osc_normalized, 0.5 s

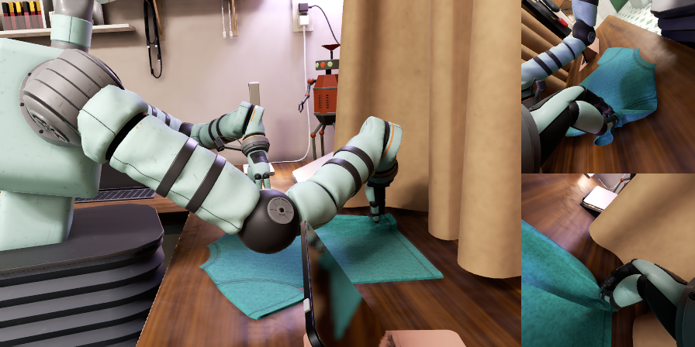R 636 -114 778, 0 0 -100, 63 78 0, 0, tips 12 38 102, 19 47 105, 4 47 104. L 430 26 807, 0 0 -100, 2 100 0, 0, tips 14 -36 103, 17 -47 105, 3 -43 103. Base. Camera 146 -865 1074, 30 93 -21, 95 -32 -6

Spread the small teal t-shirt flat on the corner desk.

[-0.020, -0.053, 0.061, 0.113, -0.041, 0.000, 1.00, 0.000, 0.000, 0.000, 0.000, 0.000, 0.000, 0.000, 0.000, 0.000, -0.058, -0.172, 0.167, 0.105, -0.040, 0.000, 1.00, 0.002, -0.008, -0.002, 0.000, 0.000, 0.000, 0.002, 0.007, -0.002, 0.000, 0.000, 0.000]
